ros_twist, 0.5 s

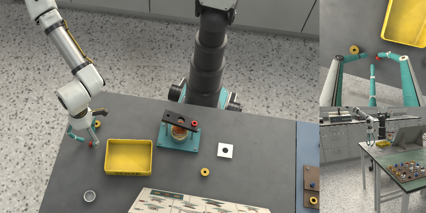R 486 -308 801, 1 1 -100, 100 -1 1, 38, tips 0 -25 199, 22 13 199, -22 12 200. Base. Camera 941 133 2065, -46 -17 -87, -33 94 -1

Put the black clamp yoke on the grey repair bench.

twist: {linear: {x: 0.002, y: -0.022, z: 0.002}, angular: {x: 0.00, y: 0.00, z: 0.00}}
gripper: {position: 0.038}
thumb: {thumb_x: 0.000, thumb_y: 0.000, thumb_z: 0.000}
index: {index_x: 0.000, index_y: 0.000, index_z: 0.000}
middle: {middle_x: 0.000, middle_y: 0.000, middle_z: 0.000}
cmd_vel: {linear: {x: 0.000, y: 0.000}, angular: {z: 0.000}}
